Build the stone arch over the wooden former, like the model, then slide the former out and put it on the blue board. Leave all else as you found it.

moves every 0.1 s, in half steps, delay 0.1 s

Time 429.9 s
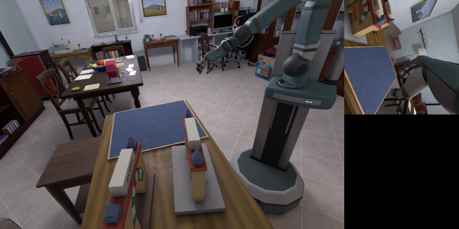C532 R536572470460586532416478451045t515517625i521577625m504577625e660492475

hold
hold
hold
hold
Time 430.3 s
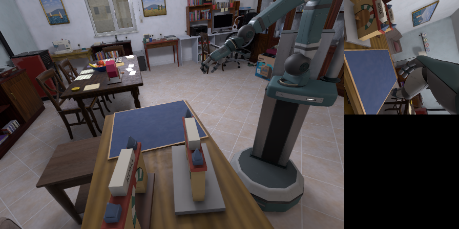C532 R540572467458586530418478447045t515517625i521577625m504577625e663492478

hold
hold
hold
hold
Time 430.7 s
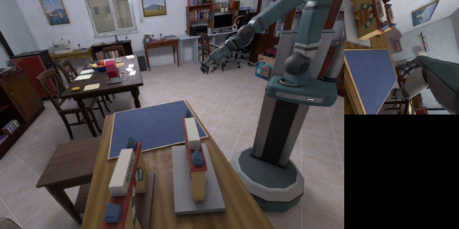C532 R540572468458586530418478447045t515517625i521577625m504577625e663492478

hold
hold
Rt500499500i500501501
Rt500492501i500509502m500505501
Rt500482501i501519502m501515502
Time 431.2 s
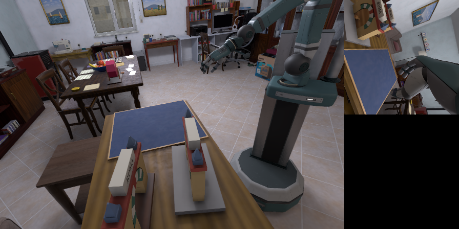C532 R540572468458586530418478448048t515515625i521580626m504578625e663492478

Rt500476499i502521500m502524501
Rt500478497i502519497m502524499
hold
hold
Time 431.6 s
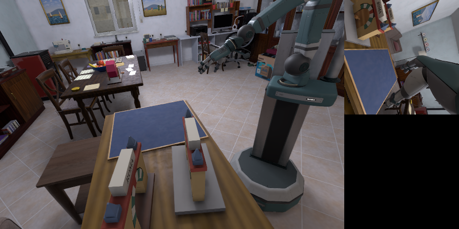C532 R540572468458586530418478448096t515491624i523602625m506602626e663492478

hold
R499500498t500501500i500499500m500499500
R490498484503494503500t500511501i500488501m500488500
R481498471507488504500t500515501i500487501
R473498457510484507500t500515501i500487500m500488500
